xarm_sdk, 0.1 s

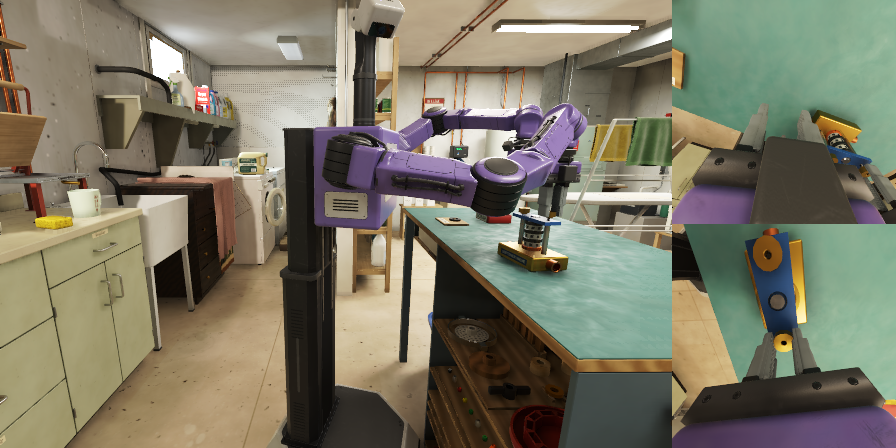R 528 -1 152, 0 0 -100, 90 43 0, 25. L 509 264 180, 0 -1 -100, 58 -81 0, 44. Base. Camera 260 -957 307, -28 93 -22, 96 29 0
right.set_servo_cartesian([528.2, -0.6, 152.1, -179.9, 0.0, 115.5])
right.set_gripper_position(227)
left.set_servo_cartesian([509.1, 263.7, 179.9, 179.8, 0.2, 35.5])
left.set_gripper_position(395)
base.move(0.0, 0.0, 0.0)

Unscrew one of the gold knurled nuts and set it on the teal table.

right.set_servo_cartesian([526.3, -14.7, 170.1, -179.9, 0.0, 106.9])
right.set_gripper_position(1)
left.set_servo_cartesian([505.6, 233.4, 180.2, 179.7, 0.2, 29.8])
